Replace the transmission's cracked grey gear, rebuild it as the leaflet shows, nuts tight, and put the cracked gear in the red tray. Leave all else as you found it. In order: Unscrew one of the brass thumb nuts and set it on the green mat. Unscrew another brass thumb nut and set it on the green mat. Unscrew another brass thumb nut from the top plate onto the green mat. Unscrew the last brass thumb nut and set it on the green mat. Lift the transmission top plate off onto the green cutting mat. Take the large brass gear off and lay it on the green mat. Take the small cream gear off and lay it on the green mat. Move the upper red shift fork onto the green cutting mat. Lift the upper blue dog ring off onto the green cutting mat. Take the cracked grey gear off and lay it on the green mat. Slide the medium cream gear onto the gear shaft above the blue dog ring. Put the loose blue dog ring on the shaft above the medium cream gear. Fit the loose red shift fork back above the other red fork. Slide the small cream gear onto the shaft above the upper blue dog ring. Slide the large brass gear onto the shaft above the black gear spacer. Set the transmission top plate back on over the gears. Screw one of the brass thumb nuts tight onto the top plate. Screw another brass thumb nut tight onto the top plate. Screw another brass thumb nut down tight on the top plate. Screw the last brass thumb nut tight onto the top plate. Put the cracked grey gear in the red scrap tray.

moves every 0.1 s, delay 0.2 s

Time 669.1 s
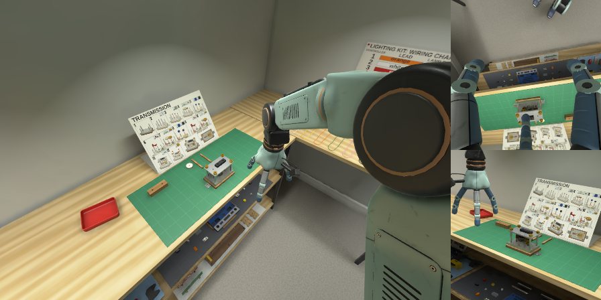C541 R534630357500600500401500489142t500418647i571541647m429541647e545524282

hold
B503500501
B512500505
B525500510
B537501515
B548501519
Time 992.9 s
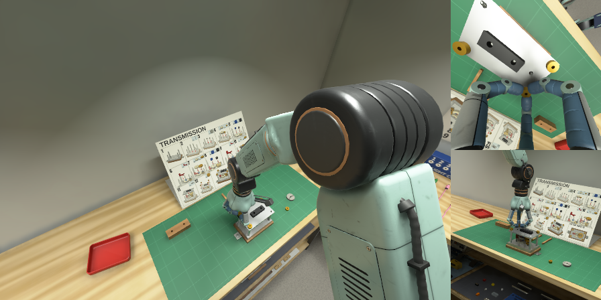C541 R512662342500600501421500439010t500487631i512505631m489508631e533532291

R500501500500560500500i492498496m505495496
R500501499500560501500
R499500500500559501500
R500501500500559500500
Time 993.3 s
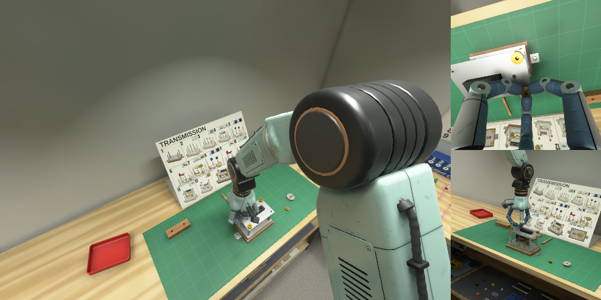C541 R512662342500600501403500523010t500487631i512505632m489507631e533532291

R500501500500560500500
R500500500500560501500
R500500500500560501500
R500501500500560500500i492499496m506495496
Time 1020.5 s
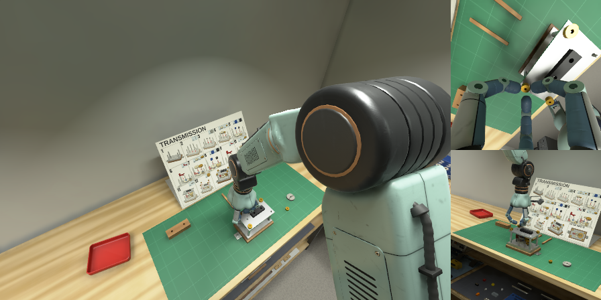C541 R513658342500600501563501423019t500482633i515509633m485509632e535530288

R532498512500457500500
R539499514500455500500
R544499515500455500500
R544499515500456500500
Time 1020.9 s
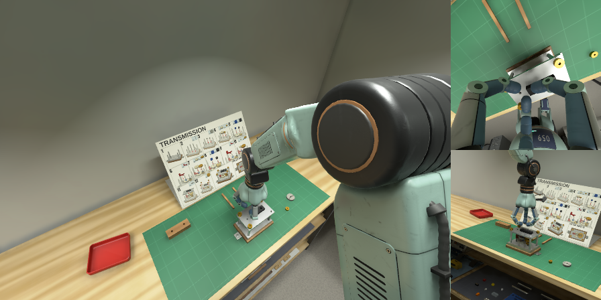C541 R523656346499600501595501468019t500482633i515509633m485509632e539529289

R542500515501456500500
R539505514501456500500
R537511513500456499500
R535519513500456499500
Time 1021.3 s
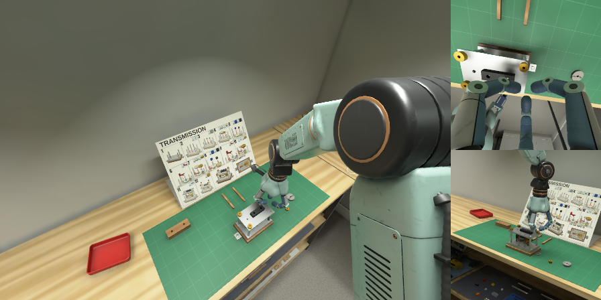C541 R540656352498600501596502526019t500482633i515509633m485509632e547531292

R534526513501455499500
R527528510501457500500
R520527507501461500500
R512524504501476499500
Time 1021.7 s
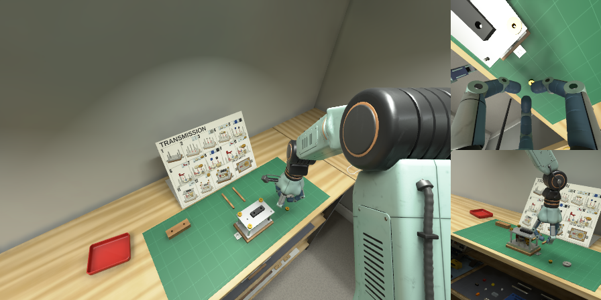C541 R558664358498600500553501585019t500482633i515509633m485509632e554537299

R506520502500491499500
R502511501
hold
hold
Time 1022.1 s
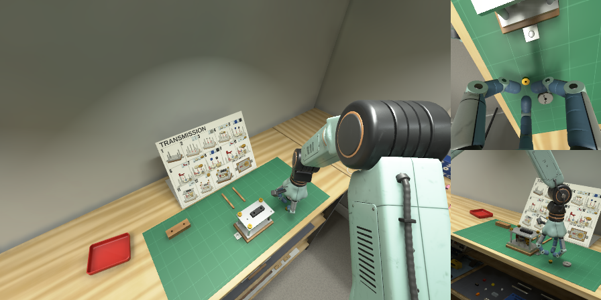C541 R564674360499600500518500598019t500482633i515509633m485509632e557544306

hold
R500508500500503500500
R500516499500505500500
R500518500500505500500
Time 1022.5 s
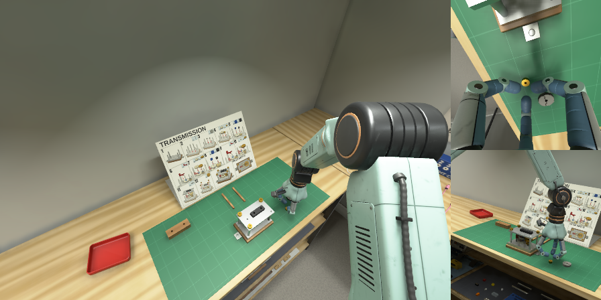C541 R564675361499600500518500598019t500482633i515509633m485509632e557545306

R499514500501503500500
R500508500
R500503500500501500500
hold
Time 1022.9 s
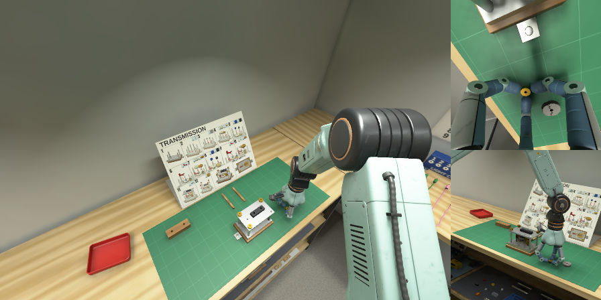C541 R564682360499600500525500597019t500482633i515509633m485509632e557549309

Rt500505500i495497500m504497500
hold
Rt500505500
Rt500500499i499499499m500499500
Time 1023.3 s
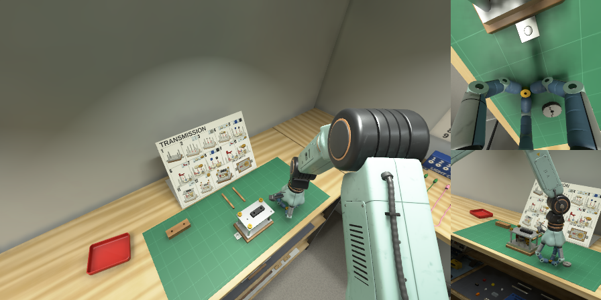C541 R564683360499600500525500597015t500485633i513508633m487508632e558549310

Rt500502498i496498497m503498498
Rt500504497i493496495m506496496
Rt500505497i493496495m507496495
hold
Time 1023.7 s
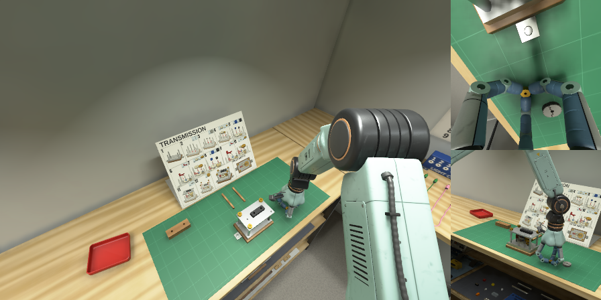C541 R564682360499600500525500597012t500486632i512507633m488507633e558549310

hold
R500490500500497500500
R500479500500491500500
R499471499500475500500
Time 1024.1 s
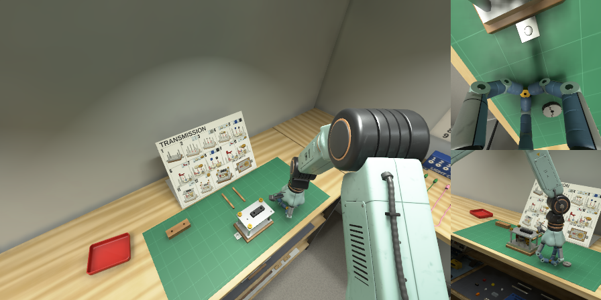C541 R564682360499600500525500597011t500486632i511506632m488507632e558549310

R497469497500460500500
R491468494500453500500
R485469490500452500500
R477470485500453500500
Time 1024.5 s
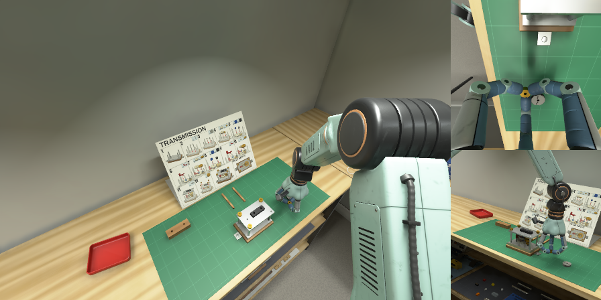C541 R563669359499600500481500598011t500486632i511506632m489507632e557542304

R470471481500453500500
R468478479500452500500
R469487479499452500500
R474497483499453500500
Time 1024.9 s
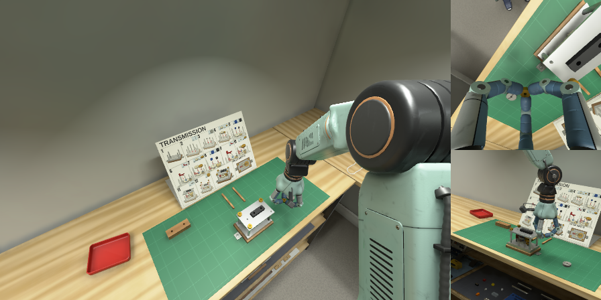C541 R552657353500600501421499562011t500486632i511506632m489507632e552532294

R481504488500455500500
R489510493500469500500
R495512497500484500500
R499508500
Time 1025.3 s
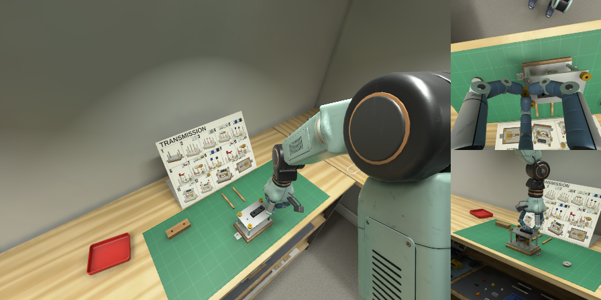C541 R542656346500600501400500499011t500486632i511506632m489507632e547528288

R500503500t500505497i495496497
hold
hold
hold
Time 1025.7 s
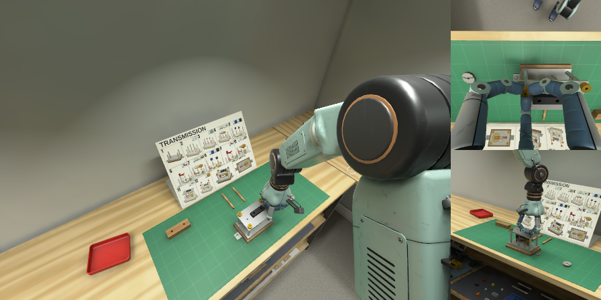C541 R541659346500600501400500491011t500486632i511506632m489507632e546529290

R500501499
R500502499
R500502500
R500503500
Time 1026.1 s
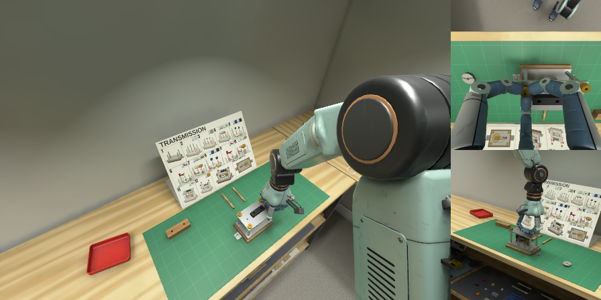C541 R541659345500600501400500491011t500486632i511506633m489507632e546529290

R500503500
R500503500
R500502500
R500502500i494496496m505495496
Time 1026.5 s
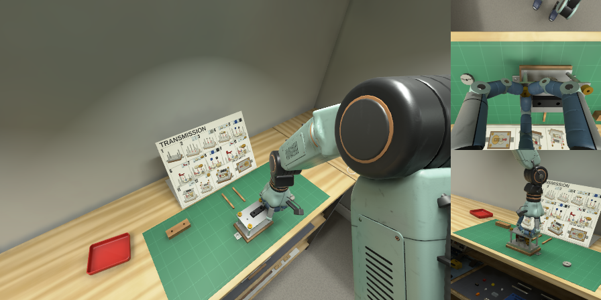C541 R541661345500600500400500491011t500486632i511506633m489507632e546530291

R500503500
hold
hold
hold
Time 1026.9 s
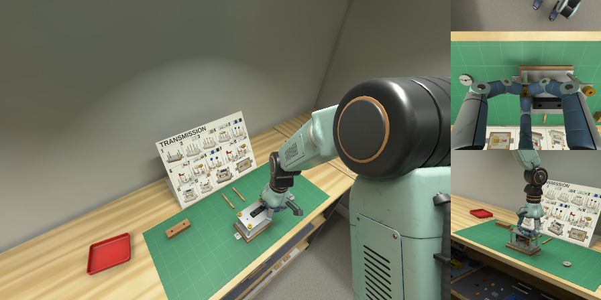C541 R541661345500600501400500491011t500486632i511506632m488507632e546530291

hold
hold
R501501500
R501501499
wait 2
Rt500503498i496497497m505497497
Rt500501499i499499499m502499499
R500501500t500499500i501500500m499500500
Rt500497500i503502500m497501500
Rt500497500
hold
R500499500500496500500
R500496500500475500500i501501500
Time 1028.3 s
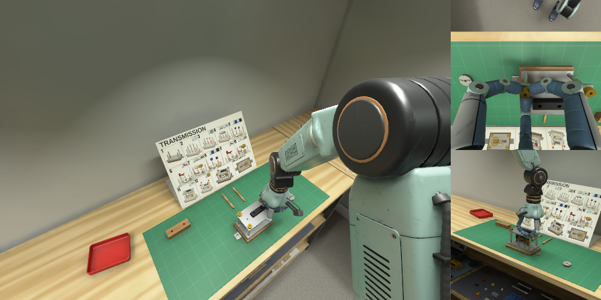C541 R541662345500600501400500491016t500484632i513507632m486508632e546531292

R500494500500452500500i501501500m500501500
R500495500500442500500
R500498501500441500500t500505501i496498501m504498501
R500501501501442500500
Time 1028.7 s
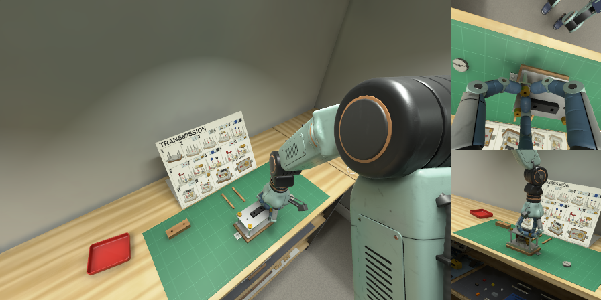C541 R541661345500600500410500456018t500483632i514508632m485508632e546530291

R500502500501445500500i496497500m504498500
R500501499500465500500t500499500i499499500m505497500
Rt500501499i497498498m503499498
Rt500504497i495496496m506498496
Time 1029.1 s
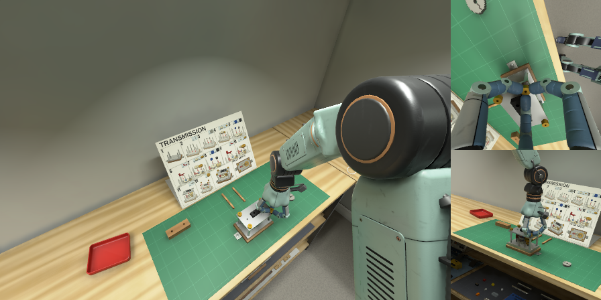C541 R541660346500600501466501406012t500486633i512507634m488507633e546530290

Rt500507495i492495493m508497493
R500501500500504500500t500507496i492495494
R500501500500525500500m508497495
R500501500500547500500
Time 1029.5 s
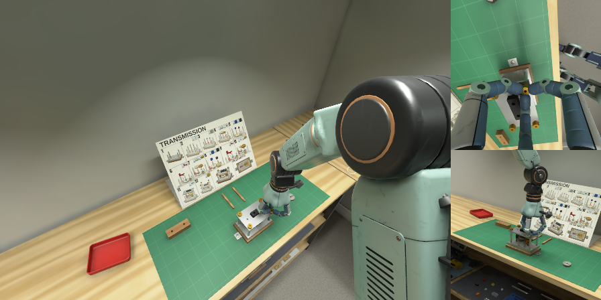C541 R541660345500600501486501401010t500486632i511507633m489505632e546530291

R500501499500558500500t500506497
R500501499500559500500
R501501499499559500500
R501501499499561500500
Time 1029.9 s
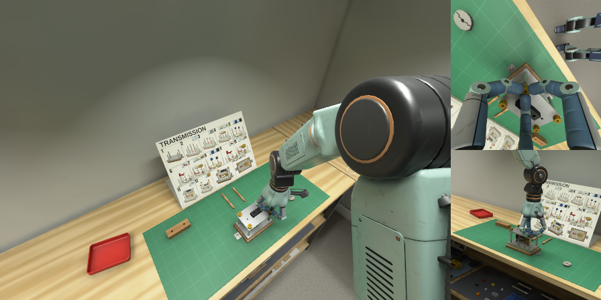C541 R541660346500600501443501418010t500486632i511506632m489506632e546530291

R500501499500560500500
R500501499500559500500
R500501499500561501500
R500501499500561501500
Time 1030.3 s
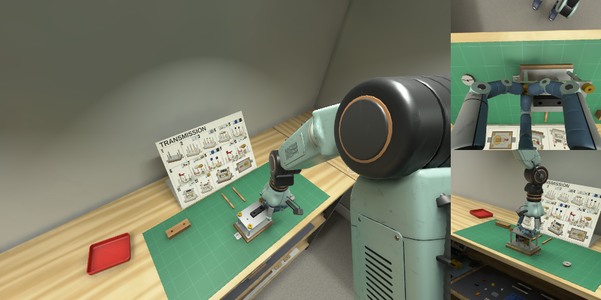C541 R541660346500600501400500504010t500487632i511507632m489506632e546530291

R500501499500561500500
R500501499499559500500
R500501499499558501500
R500501499500561500500
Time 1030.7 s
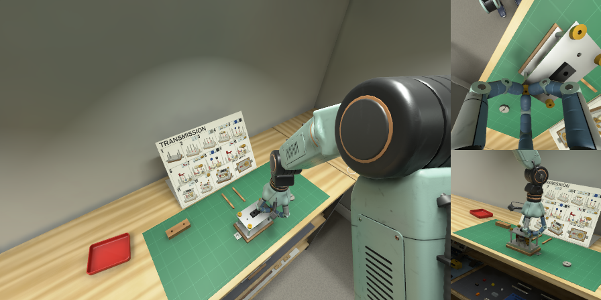C541 R541660346500600500442500582010t500487632i511507633m489506632e546530291

R500501499500560500500
R499501499500560500500
R499501499500561500500
R500501499500559500500
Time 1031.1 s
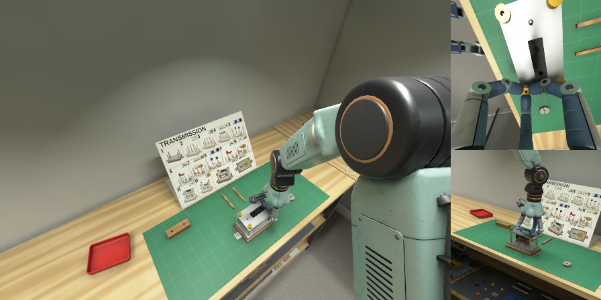C541 R542660346499600500526500597010t500487632i511507633m489507632e547530291

R500501499500559500500
R500501499500560500500
R500501499500560500500
R500501499500560500500
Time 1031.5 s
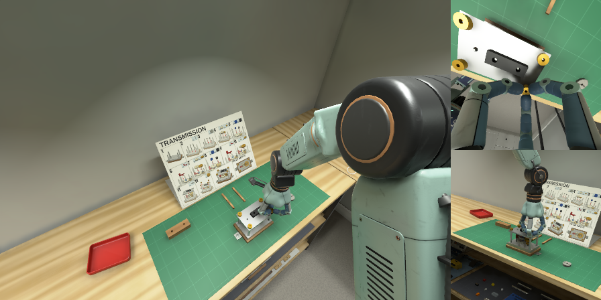C541 R542660345499600501592500539010t500487632i511507633m489507632e547530291

R500501499500560500500
R500501500500559501500t500504497i494496496m505496496
R500501500500559501500t500502499i498499499m502499499
R500501499500552500500t500499500i501501500m499501500
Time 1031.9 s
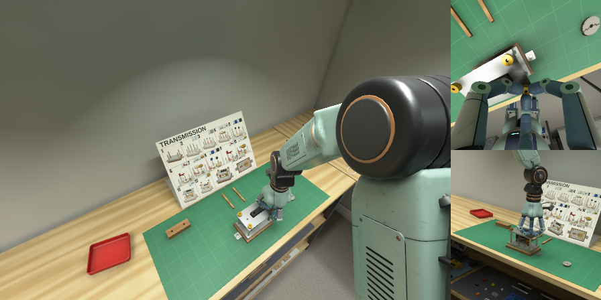C541 R541660345500600501588501452010t500487632i511507633m489506632e546530291

R500500500500509499500t500497500i503502500m497502500
R500498500500465500500t500496500i503502500m497502500
R500498500500445500500
R500499500500440500500t500499500m498501500
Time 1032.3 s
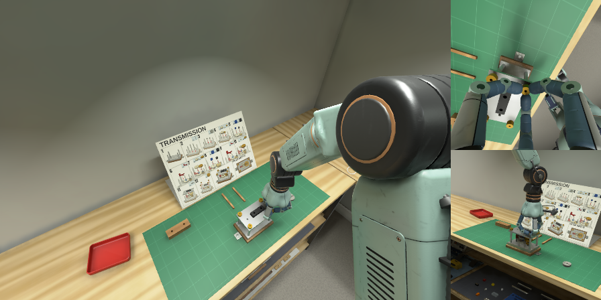C541 R541660345500600502547502412013t500485632i513507633m488507632e546530290

R500500500500441500500
R500500500500440500500
R500500500500442500500
R500500500500440500500
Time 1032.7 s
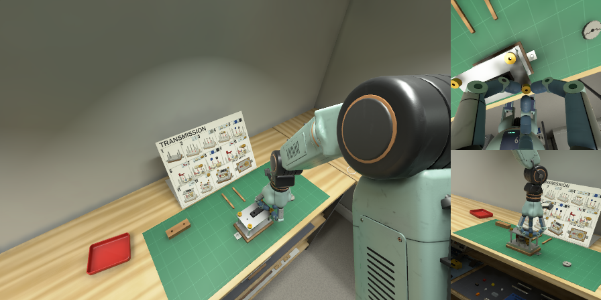C541 R541660345499600501598501479018t500482632i515509633m485508632e547530290

R500500500500441500500
R500500500500441500500
R500500500500439500500
R500500500500442500500
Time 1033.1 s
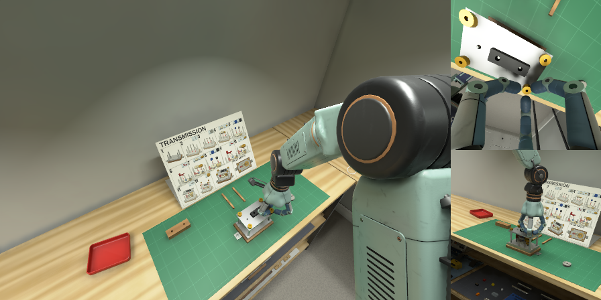C541 R541660345499600500578501562019t500483632i515509633m485508632e547530290

R500500500500442500500
R500500500500441500500
R500500500500440500500
R500500500500440500500
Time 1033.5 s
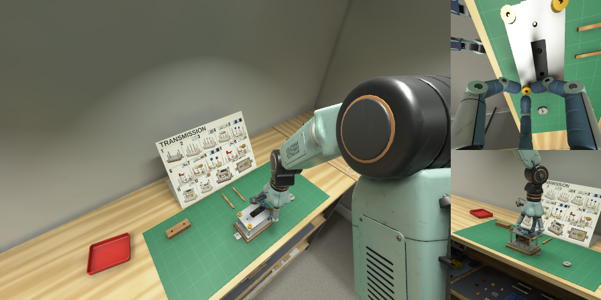C541 R541660345499600500500500600019t500483632i515509633m485508632e546530291

R500500500500440500500
R500500500500440500500
R500500500500440500500
R500500500500440500500
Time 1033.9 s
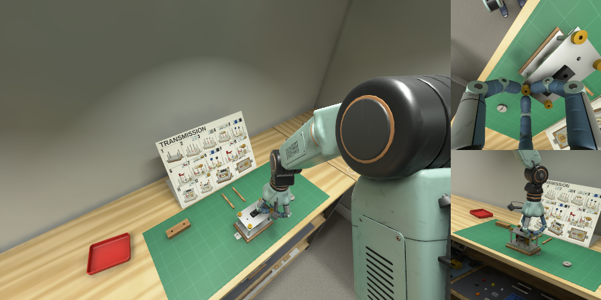C541 R541660345500600500422500562019t500483632i515509633m485508632e546530291

R500500500501440500500
R500500500501441500500
R500500500500440500500
R500500500500440500500t500505500i495497500m504498500
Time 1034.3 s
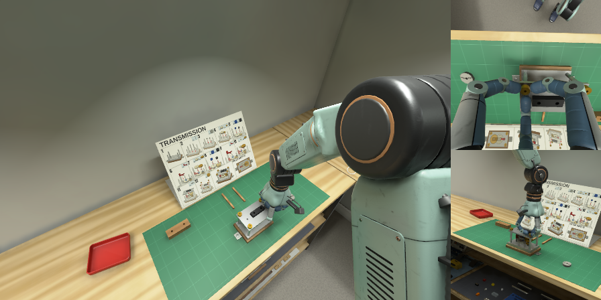C541 R541660345500600500402500478019t500483632i515509633m485508632e546530290

R500501500500440500500
R500502500500445500500t500505500m504498500
R500502500500465500500t500499500i495497499m504498500
R499502499500488500500t500500499i499499499m501500500
